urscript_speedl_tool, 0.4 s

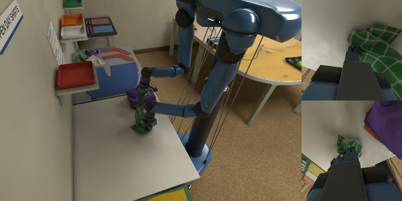R -48 866 919, -18 96 -24, 31 28 91, 2. L 18 1010 787, 0 100 -1, -69 0 72, 2. Base. Camera 1023, 2 68 73, 100 -3 0

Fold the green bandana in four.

speedl(in_tool([0.000, 0.000, 0.000, 0.00, 0.00, 0.00]), a=5) # right
rq_move(255) # right
speedl(in_tool([0.001, 0.001, 0.000, 0.00, 0.00, 0.00]), a=5) # left
rq_move(243) # left
set_base([0.000, 0.000, 0.000])
